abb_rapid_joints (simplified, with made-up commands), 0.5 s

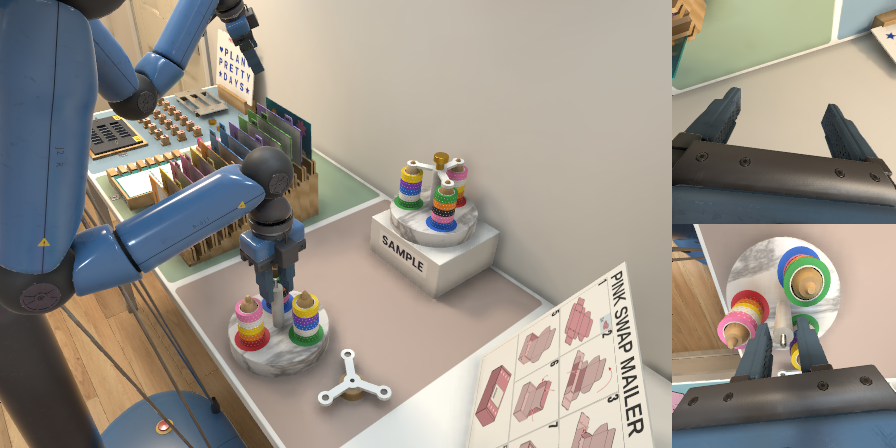R joints 6 -27 133 0 -106 80, 263 -233 982, 0 0 -100, 100 8 0, 31. L joints 15 20 115 0 -108 -40, 574 349 1166, 44 11 -89, 36 89 29, 94. Torso joints 832. Base. Camera -50 -795 1573, 50 64 -58, 79 -61 1
T_ROB_R: MoveAbsJ [5.5,-27.2,132.7,-0.1,-105.5,80.1], v10, fine, tool0;
T_ROB_R: g_MoveTo 30.6;
T_ROB_L: MoveAbsJ [15.3,20.1,114.6,0.4,-107.8,-40.1], v10, fine, tool0;
T_ROB_L: g_MoveTo 94.0;
Set_torso [831.8];
Set_base [0.0,0.0,0.0];

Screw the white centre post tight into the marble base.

T_ROB_R: MoveAbsJ [5.4,-27.3,132.9,0.0,-105.5,27.3], v10, fine, tool0;
T_ROB_R: g_MoveTo 12.6;
Set_base [0.0,-0.1,0.0];
